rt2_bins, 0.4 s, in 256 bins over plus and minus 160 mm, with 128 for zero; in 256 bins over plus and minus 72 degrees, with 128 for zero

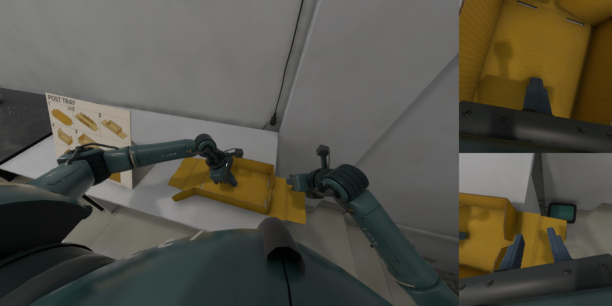R 447 -130 90, 53 19 -83, 32 -95 -1, 40. L 433 85 18, 1 -47 -88, -100 -2 -1, 0. Base. Camera 105 19 536, 67 17 -72, 25 -97 0

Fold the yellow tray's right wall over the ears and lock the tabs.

0 119 103 105 142 133 105 162 128 128 128 128 128 128 255 128 128 128
